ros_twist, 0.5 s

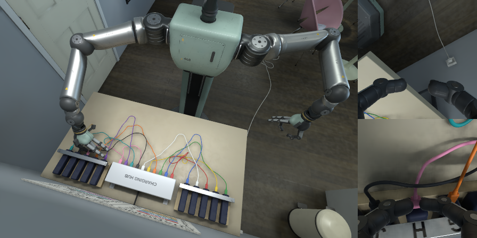R 633 -469 43, 43 13 -89, -8 99 11, 6, tips 0 -14 130, 23 103 128, 0 10 132, -23 106 126. L 254 563 140, 19 -14 -97, 62 78 1, 25, tips 0 22 129, 23 -102 129, 0 -21 131, -23 -103 129. Base. Camera 764 48 966, -46 -8 -89, -26 96 5

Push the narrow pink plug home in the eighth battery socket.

right_twist: {linear: {x: -0.013, y: -0.002, z: -0.001}, angular: {x: 0.00, y: 0.00, z: 0.00}}
right_gripper: {position: 0.000}
right_thumb: {thumb_x: 0.000, thumb_y: -0.035, thumb_z: 0.022}
right_index: {index_x: 0.000, index_y: 0.000, index_z: 0.000}
right_middle: {middle_x: 0.000, middle_y: 0.047, middle_z: 0.037}
right_ring: {ring_x: 0.000, ring_y: 0.000, ring_z: 0.002}
left_twist: {linear: {x: 0.001, y: 0.000, z: 0.000}, angular: {x: 0.00, y: 0.00, z: 0.00}}
left_gripper: {position: 0.026}
left_thumb: {thumb_x: 0.000, thumb_y: 0.000, thumb_z: 0.000}
left_index: {index_x: 0.000, index_y: 0.000, index_z: 0.000}
left_middle: {middle_x: 0.000, middle_y: 0.000, middle_z: 0.000}
left_ring: {ring_x: 0.000, ring_y: 0.000, ring_z: 0.000}
cmd_vel: {linear: {x: 0.001, y: 0.000}, angular: {z: 0.002}}
